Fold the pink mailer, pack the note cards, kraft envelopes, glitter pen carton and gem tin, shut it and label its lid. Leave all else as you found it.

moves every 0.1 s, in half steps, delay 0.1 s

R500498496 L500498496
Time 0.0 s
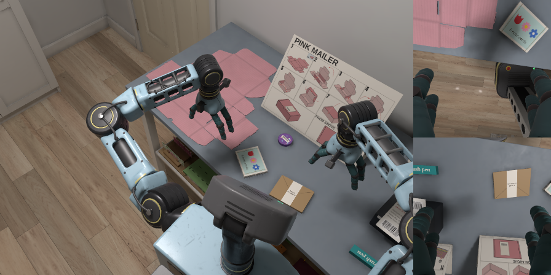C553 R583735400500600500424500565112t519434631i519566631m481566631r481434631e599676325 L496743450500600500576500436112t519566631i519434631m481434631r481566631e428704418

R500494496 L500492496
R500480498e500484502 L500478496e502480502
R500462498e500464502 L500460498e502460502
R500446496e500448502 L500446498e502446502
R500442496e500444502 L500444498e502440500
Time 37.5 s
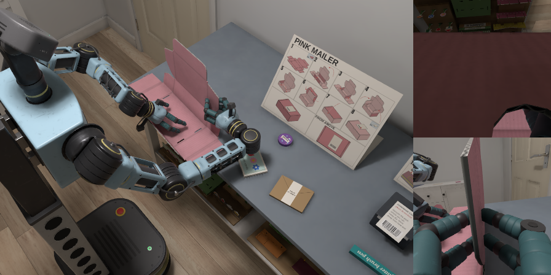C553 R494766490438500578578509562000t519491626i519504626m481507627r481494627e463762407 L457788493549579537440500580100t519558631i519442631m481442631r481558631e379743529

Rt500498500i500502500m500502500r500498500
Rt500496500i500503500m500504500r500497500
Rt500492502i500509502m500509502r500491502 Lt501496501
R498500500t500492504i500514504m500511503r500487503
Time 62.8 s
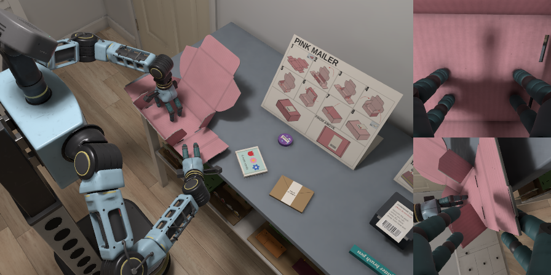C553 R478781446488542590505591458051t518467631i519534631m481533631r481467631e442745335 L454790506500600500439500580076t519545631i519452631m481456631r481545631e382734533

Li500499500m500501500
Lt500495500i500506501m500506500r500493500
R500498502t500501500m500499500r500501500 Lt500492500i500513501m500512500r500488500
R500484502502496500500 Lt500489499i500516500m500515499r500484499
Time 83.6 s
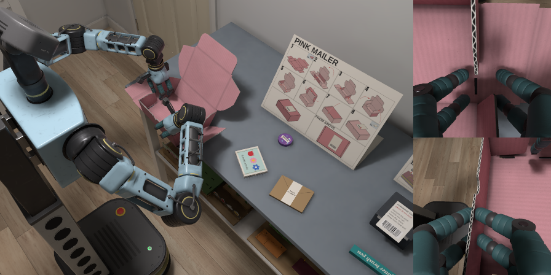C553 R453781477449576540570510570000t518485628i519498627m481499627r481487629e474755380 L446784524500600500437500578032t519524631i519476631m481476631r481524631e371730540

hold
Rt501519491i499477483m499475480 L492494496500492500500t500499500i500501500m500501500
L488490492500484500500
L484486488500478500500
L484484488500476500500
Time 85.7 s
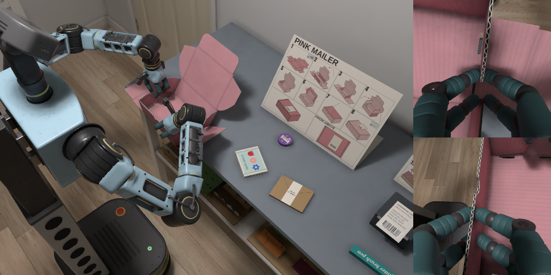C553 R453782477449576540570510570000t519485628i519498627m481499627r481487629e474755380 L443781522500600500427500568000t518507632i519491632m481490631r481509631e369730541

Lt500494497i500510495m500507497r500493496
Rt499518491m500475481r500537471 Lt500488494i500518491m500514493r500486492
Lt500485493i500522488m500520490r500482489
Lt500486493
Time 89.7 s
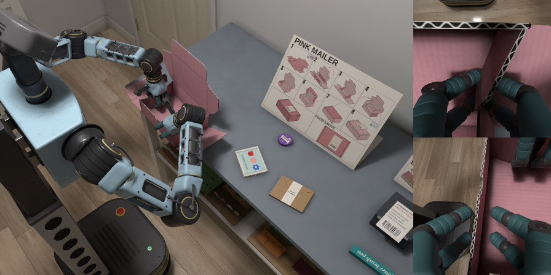C553 R453781477449576540570510571021t519481630i519518630m481518630r481480631e474755380 L444790514500600500437500578000t517506630i519493630m481492630r481506630e372734538

R502456496r500499500
R506428494i500501500
R508414492
R500424482498510510500
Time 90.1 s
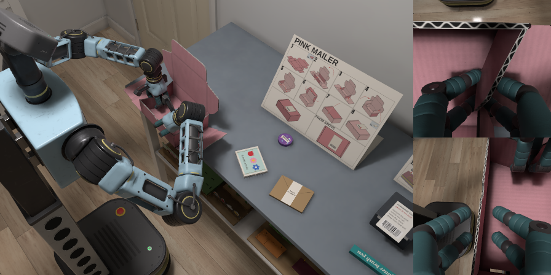C553 R454776476449576540570510570025t518479631i519520631m481520631r481479631e475754381 L444790514500600500437500578000t517506630i519493630m481492630r481506630e372734538

R487454462494530526500
R473482446491548540500
R467498435489558550500e452504383
R469506429489560554500
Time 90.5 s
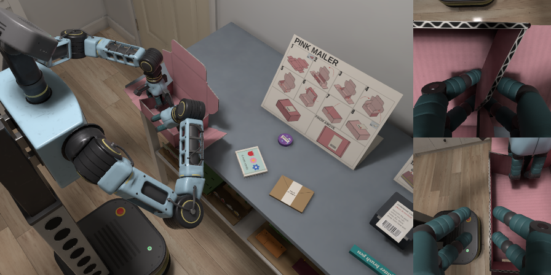C553 R452766470447570547579522557025t518479631i519521631m481520631r481479631e473752369 L444790514500600500437500578000t517506630i519493630m481492630r481506630e372734538

R475510428489562554500
R489514428489562554500
R507518430489562554500e424452377
R523522432489562554500e414458395
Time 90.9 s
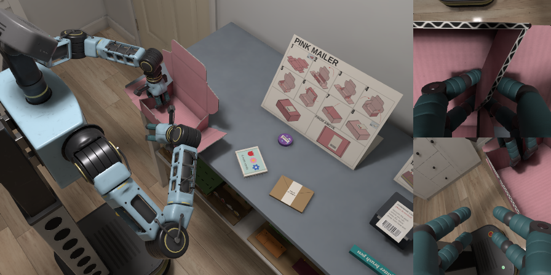C553 R448767460446558561584546529025t518479631i519521631m481520631r481479631e465749352 L444790514500600500437500578000t517506630i519493630m481492630r481506630e372734538

R533524435487562554500e401470414 Le498498502
R537526437487564554500
R539526439487564554500
R541526439487564554500
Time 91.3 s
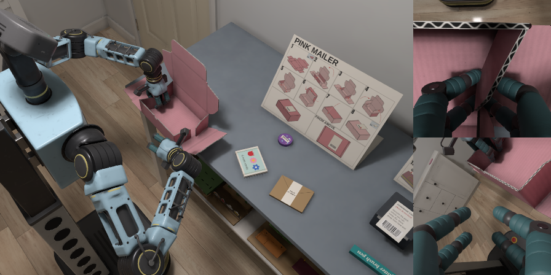C553 R454771448456546577567574495025t518479631i519521631m481520631r481479631e445743335 L444790514500600500437500578000t517506630i519493630m481492630r481506630e372733539

R541526439487564554500
R541526439487564554500
R541526439487564554500e382500494
R543526441489558548500e386516514
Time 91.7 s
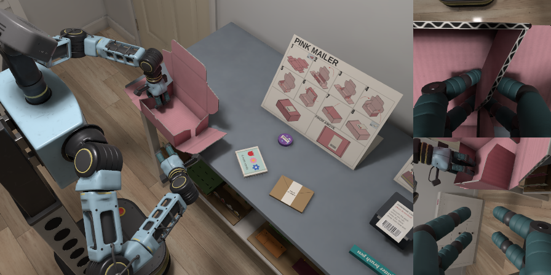C553 R460774439470541586540587473025t518479631i519521631m481520631r481479631e432741331 L444790514500600500437500578000t517506630i519493630m481492630r481506630e372733539

R545530445491546538500e406530526
R549534461494532526500e443540533
R552540483e487546536
R546536499
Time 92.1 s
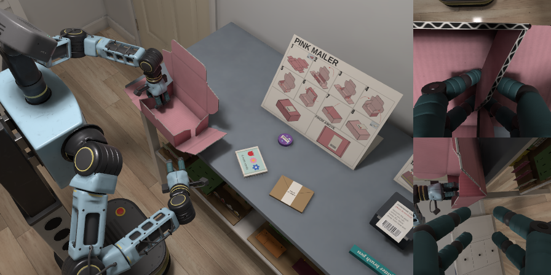C553 R468778430486540591510592461025t518479631i519521631m481520631r481479631e417745334 L444790514500600500437500578000t517506630i519493630m481492630r481506630e372733539

hold
R514512504
R504504502500500500500
hold
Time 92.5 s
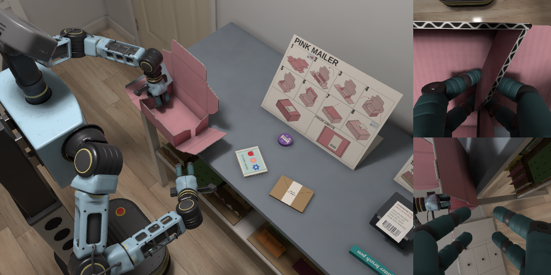C553 R474783430488540591506592460025t518479631i519521631m481520631r481479631e418749337 L444790514500600500437500578000t517506630i519493630m481492630r481506630e372733539

R500500502
R502502504
R520506516
R538512529
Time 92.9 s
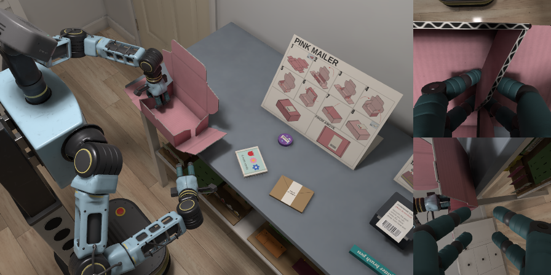C553 R474783430488540591506592460025t518479631i519521631m481520631r481479631e419750337 L444790514500600500437500578000t517506630i519493630m481492630r481506630e372733539

R551510539
R553506543
R535490541500498500500
R513474534502494500500
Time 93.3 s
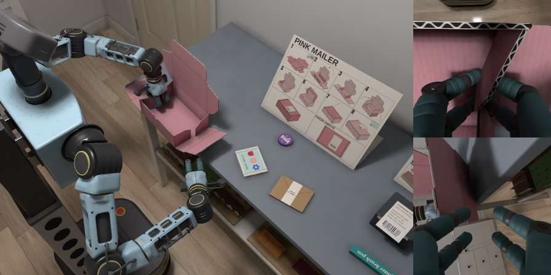C553 R482784436487540591506592461025t518479631i519521631m481520631r481479631e427753340 L444790514500600500437500578000t517506630i519493630m481492630r481506630e372733539

R494462530504492500500
R484458528504488502500
R481460532506480502500
R481462534506472502500t500497500i500503500m500503500r500498500
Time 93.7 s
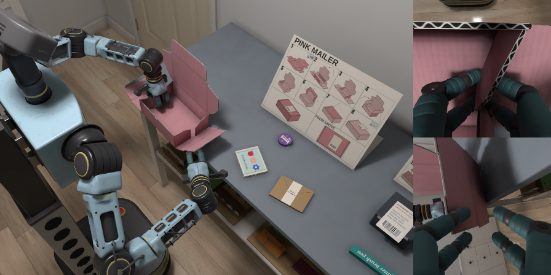C553 R481778441482538591507592463025t518479631i519521631m481520631r481479631e432754341 L444790514500600500437500578000t517506630i519493630m481492630r481506630e372733539

R481466534504466500500
R481470534502462500500t500494500i500506500m500506500r500494500
R481476534502460500500
R481480536500460500500t500493500i500506500m500506500r500494500
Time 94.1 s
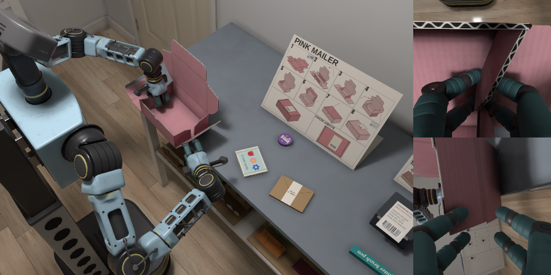C553 R477773447463536586515593467035t518474631i519526631m481525631r481475631e445755345 L444790514500600500437500578000t517506630i519493630m481492630r481506630e372733539

R479484536500462500500t501493500i500505500m500505500r500495500
R479486536500462500500t501491500i500506500m500506500r500494500
R479490538500462500500t501492500m500505500
R481492538500462500500
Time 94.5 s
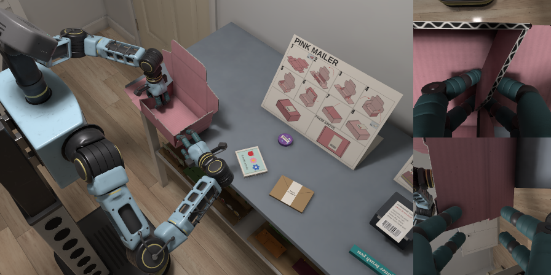C553 R473770452445535576521593472049t519466631i519531631m481531631r481469631e456755352 L444790514500600500437500578000t517506630i519493630m481492630r481506630e372733539

R491494538498462500500
R503494536500464500500t499498500
R519496542500474498500t499500501
R531496549500488498500
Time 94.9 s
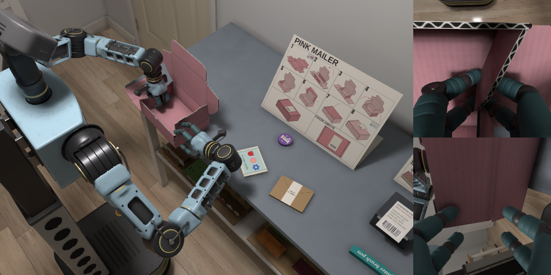C553 R473770457432535564526594476053t519463631i519533631m481533631r481468631e463756360 L444790514500600500437500578000t517506630i519493630m481492630r481506630e372733539

R541496553500510498500t500501501
R541496553500524500500t500502500
R531498537500524500500t500502500
Rt500502500
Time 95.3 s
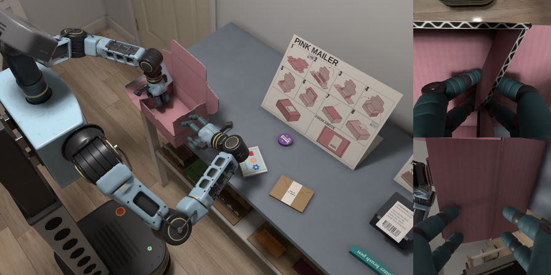C553 R479769465434535567525594475051t518465632i519533631m481533631r481468631e468757369 L444790514500600500437500578000t517506630i519493630m481492630r481506630e372733539

hold
R502500504t500501500
hold
Rt500501499
R498502504496508496500
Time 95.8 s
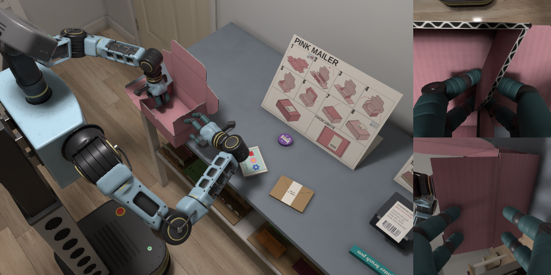C553 R481769467438535570524594474050t518467631i519533631m481533631r481468631e468757369 L444790514500600500437500578000t517506630i519493630m481492630r481506630e372733539

R496504510494518488500
R496504514492528480500
R496506516490534476500
R494504516488532474500t500499500r500499500
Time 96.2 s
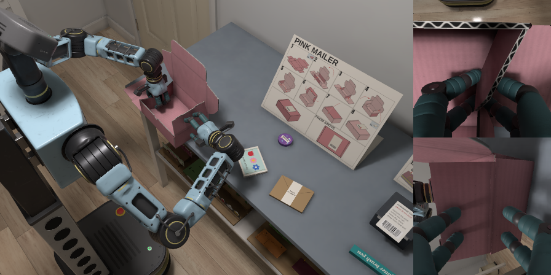C553 R481770469450543575528590467049t518468631i519533631m481533631r481468631e466757365 L444790514500600500437500578000t517506630i519493630m481492630r481506630e372733539

R492500520486526474500
R490498524484520474500
R488498528482516472500
R490498528482514472500i500501500m500501500r500498501
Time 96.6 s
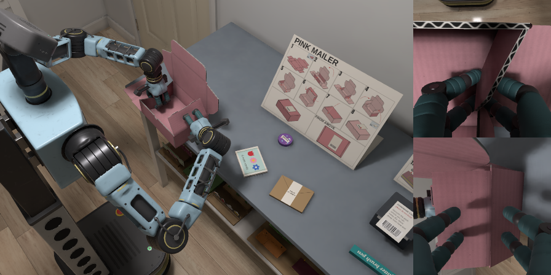C553 R480770471466554577535583457050t518467631i519533631m481533631r481468631e466755362 L444790514500600500437500578000t517506630i519493630m481492630r481506630e372733539

R490498528482514472500
R490500528480514470500r500497501
R492506528481514466500r500497501
R494510528481514462500t500499500i500501500m500501500r500496500
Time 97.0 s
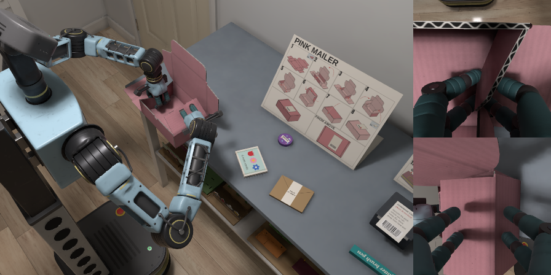C553 R479770475481567572544571446050t518467631i519533631m481533631r481467631e469754364 L444790514500600500437500578000t517506630i519493630m481492630r481506630e372733539

R496512528481516460500r500497500
R500512524483516462500
R502512520489516466500
R506514516494514470500m500499500r500502500
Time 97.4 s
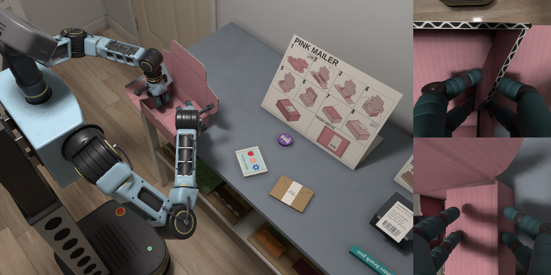C553 R479773479502575566553555435052t518466631i519534631m481534631r481463631e471755370 L444790514500600500437500578000t517506630i519493630m481492630r481506630e372733539

R506516516498512472500m500499500r500503500
R506518514496510474500t500502500i500497500m500497500
R506518514494508474500t500506500i500491499m500491499r500509499
R506516512490506472500i500491499
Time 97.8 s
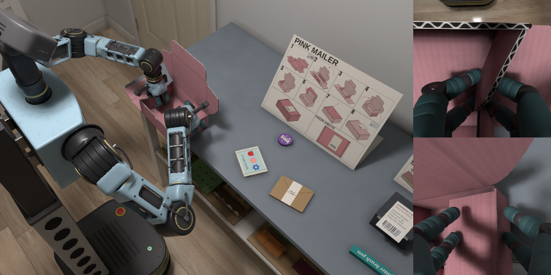C553 R480775481518575563556545431050t518467631i519533631m481534631r481463631e470757374 L444790514500600500437500578000t517506630i519493630m481492630r481506630e372733539

R506516512488506472500t500506500i500492499m500489499r500510499
R506518512486506472500i500495499
R506520510486504474500t500498501i500504501m500498501r500505501
R506522508484504476500t500501500i500498500m500497500r500503500
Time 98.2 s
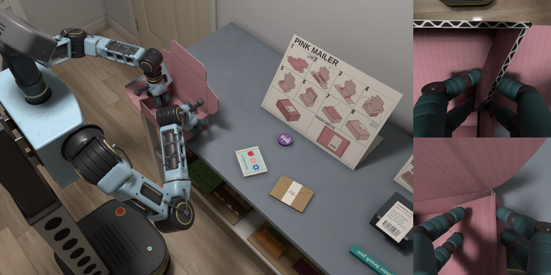C553 R481777483533575557560530426036t518473631i519525630m481531631r481468631e469759379 L444790514500600500437500578000t517506630i519493630m481492630r481506630e372733539

R506524506482502478500t500499500i500504501m500497500r500504500
R506528502478502478500t500505500i500496501m500499500r500499500e506502530
R508536498474500476500m500501500
R508536494476500480500t500505500i500496500
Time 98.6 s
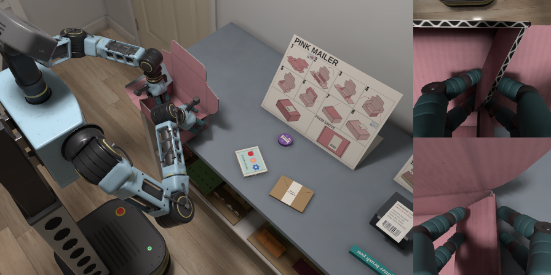C553 R482781483543576549562514423032t518476631i519524631m481530631r481467631e469760384 L444790514500600500437500578000t517506630i519493630m481492630r481506630e372733539

R506526494484500486500t500504499i500493498m500490498r500511499
hold
Rt500504499i500493498m500489498r500513499
Rt500504499i500493498m500492499r500512498
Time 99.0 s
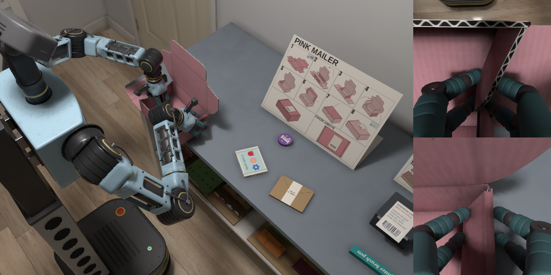C553 R483784482548576544563505422024t518479630i519519630m481522630r481471631e469760385 L444790514500600500437500578000t517506630i519493630m481492630r481506630e372733539

R500500500498500500500t500505499i500492498m500493499r500512498
Rt500505498i500490497m500492498r500512497
Rt500495502i500505502m500504502r500503501
Rt500494502i500507502m500505502
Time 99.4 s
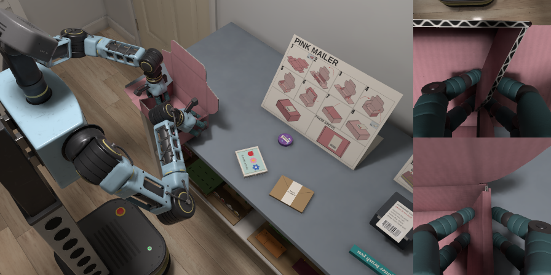C553 R484784482548576543563504422017t518484629i519517630m481518630r481478630e469760385 L444790514500600500437500578000t517506630i519493630m481492630r481506630e372733539

Ri500508502m500506502
Ri500504501m500503501
Ri500501500m500501500
Ri500499500m500499500 L500500500
Rr500503500
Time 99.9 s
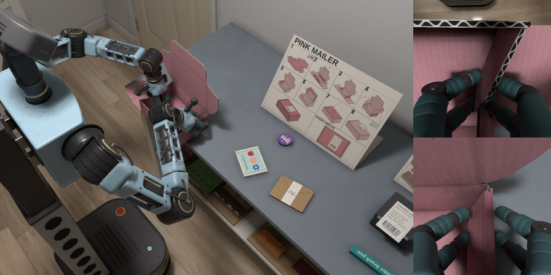C553 R483784482548576543563504422029t518478631i519524632m481523631r481477632e469760386 L444790514500600500437500578000t517506630i519493630m481492630r481506630e372733539

hold
Rr500503499
hold
hold
Rr500503499 L498498498500500500500
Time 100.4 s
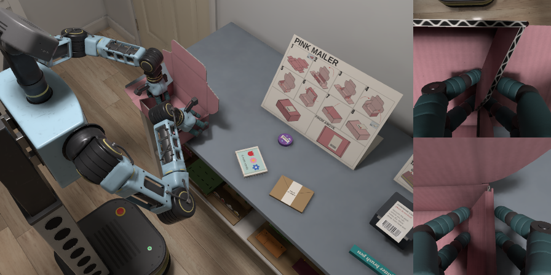C553 R483784482548577543563504422028t518478631i519523631m481522631r481477631e469760385 L444790514499600500437500578000t517506630i519493630m481492630r481506630e372733539

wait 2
Rr500503499
R500502496t500501500i500498500m500499500 Lt501492497i500513494m500511495r500489495
R502504492496500496500 Lt500499499i500502499m500502499r500498499
R502506490492500494500t500505500i500494500m500494500r500501500 Lt500502500i500498500m500498500r500502500
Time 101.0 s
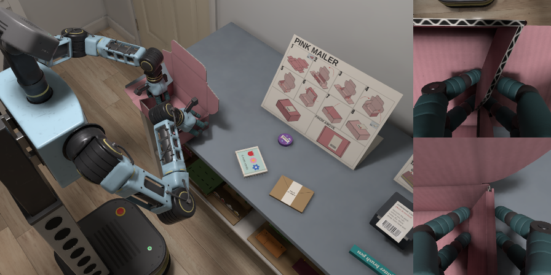C553 R484784482548577543563504422027t518479631i519522631m481522631r481478631e469760385 L444790514499600500437500578000t517506630i519492631m481491630r481506630e372733539

Ri500494500r500500501 Lt500504500i500496500m500496500r500504500
Rt500505500i500494500m500494500r500499500 Lt501507500i500495500m500495500r500506500
R500502498t500505500i500499499m500500499r500501500 Lt501507500i500494500m500495500r500507500
Rt500505500i500500499 Li500497500m500498500
